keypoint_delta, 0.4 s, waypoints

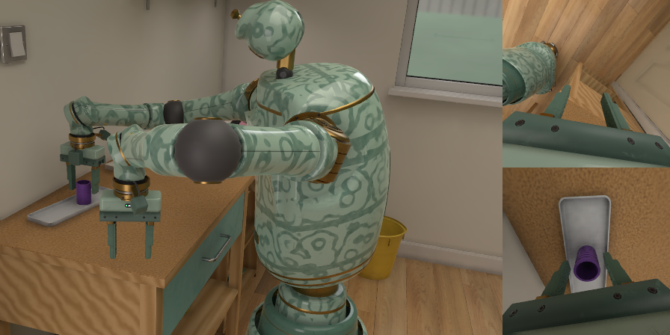R -426 552 1386, 0 100 0, 97 0 -26, 60. L -200 502 939, 0 100 0, -99 -1 -14, 56. Base. Camera 1361, 2 32 95, 100 -7 0

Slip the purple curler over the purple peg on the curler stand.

R500499499525501493475501508 L500500500
